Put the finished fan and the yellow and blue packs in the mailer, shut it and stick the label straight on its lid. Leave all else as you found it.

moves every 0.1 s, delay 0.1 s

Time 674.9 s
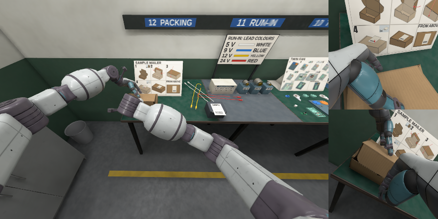C545 R457634371500600509503491600000t521549652i526566655m509555586e561622308 L450634424558574466494462408071t539510651i522392656m509445582e375573312 E500546

L504527495514498503500t479485502e482507482
L505526494514499503500t472480503
L505528494514498504500t469477502m500498502
L505530495514498505500t466474502m499498503
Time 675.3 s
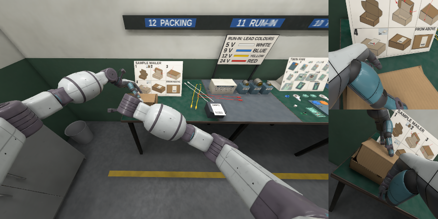C545 R457634371500600509503491600000t521549652i526566655m509555586e561622308 L450634423559575471493469405077t544513650i522385655m509447591e372574309 E500546

L505533496514498505500t464471501
Lt462469500m500500501
L504536497512497506500t460468499m500501499
L504537498t460469498
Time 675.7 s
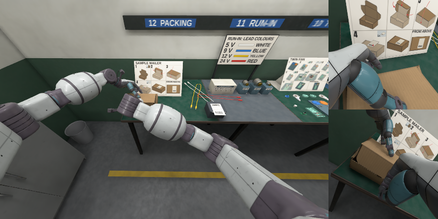C545 R457634371500600509503491600000t521549652i526566655m509555586e561622309 L450633423561575474492473404071t543506652i522385655m508445594e370574308 E500546

Rt500503499 L505537497t459473498
L506532497t460479497
L504524497t464492498
L502519499t465496498
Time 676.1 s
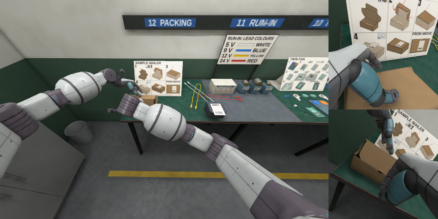C545 R457634371500600509503491600000t521549652i526566655m509555586e561622308 L450632424561576476494475403046t537481651i522385655m508446593e369574307 E500546

L501516501t464498498
L499517501t464501497
Lt467504498
L495520498t468506497
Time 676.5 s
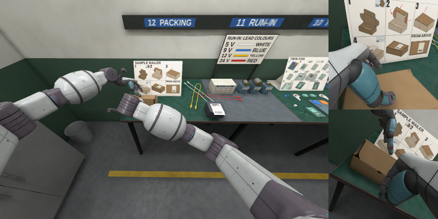C545 R457633371500600509503491600000t521549652i526566655m509555586e561622308 L452629424559578480496478403048t528483652i522385655m508446593e368572306 E500546

Lt468510497
Lt467514496
Lt466518495
R498502502 Lt466519493
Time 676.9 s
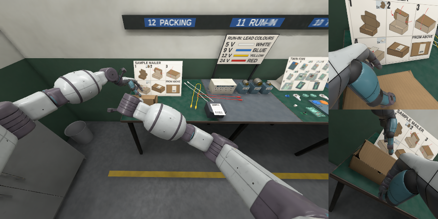C545 R457634371500600509503491600000t521549652i526566655m509555586e560622308 L451629425559579482498479402050t528486654i522385655m508446593e368572306 E500546

R497503502 Lt466520492
R497503502 Lt466518492
Lt465514492
Lt464506493
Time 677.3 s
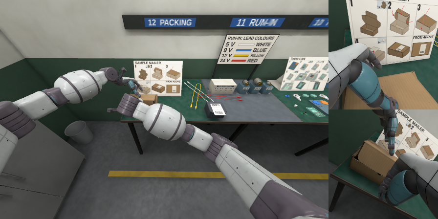C545 R456634371500600509503491600000t521549652i526566655m509555586e560622308 L451629425559579481498478403073t528508652i522385655m508446593e368572307 E500546

Ri500498500 Lt464497494
Lt464490496
Lt466485497
Lt470481498
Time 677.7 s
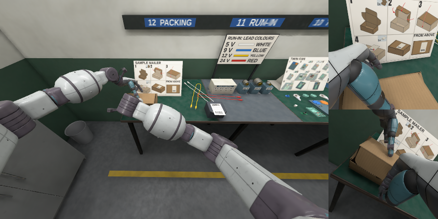C545 R456634371500600509503491600000t521549652i526566655m509555586e560622308 L452630424558579480499476403085t522521649i522385655m508446593e368571307 E500546

Lt472476499
Lt476473501
Lt478470501
Lt482473501
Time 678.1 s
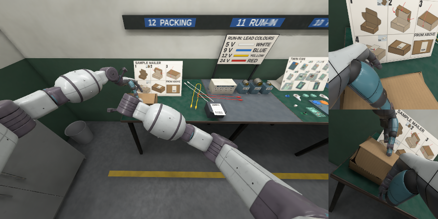C545 R456634371500600509503491600000t521549652i526566655m509555586e560622308 L451630424557579479499476403082t519517650i522385655m508446593e368571307 E500546

Lt485471500
Lt484473499
Lt487474498
Lt493483498
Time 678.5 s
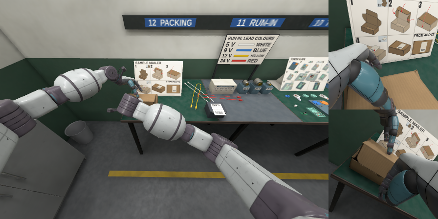C545 R456634371500600509503491600000t521549652i526566655m509555586e561622308 L450629425557579479497476403058t521494653i522385655m508446593e369571307 E500546

Lt489498498
R499501502 Lt493500499
Lt491504500
Lt488506500
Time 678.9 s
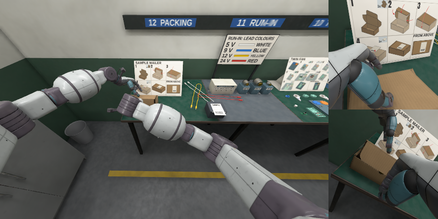C545 R456634371500600509503491600000t521549652i526566655m509555586e561622308 L450629424557580480496479402048t524483650i522385655m508446593e368572306 E500546

Lt488508501
Lt488510501
Ri500498499 Lt488511501
Lt487513501
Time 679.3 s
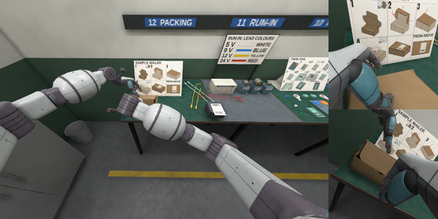C545 R456634371500600509503491600000t521549652i526566655m509555586e561622308 L450629425557580481496479402050t524485651i522385655m508446593e368572306 E500546

Lt487516501
Lt486519500
Lt485521499
Lt485524497
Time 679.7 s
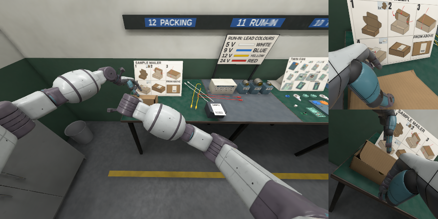C545 R456634371500600509503491600000t521549652i525566655m509555586e561622308 L449629425558579481496479402051t524487654i522385655m508446593e368572306 E500546

Lt484520496
Lt483508496
Lt482495499
Lt482489501
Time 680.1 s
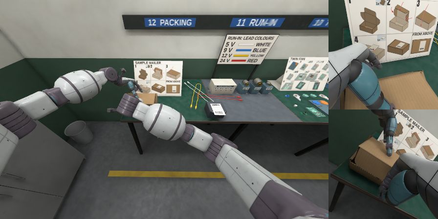C545 R456634371500600509503491600000t521549652i525566655m509555586e560622308 L451630424557579479496477403088t525523648i522385655m508446593e368572307 E500546

Lt481485502
Lt484482503
Lt486479504
Lt485476504
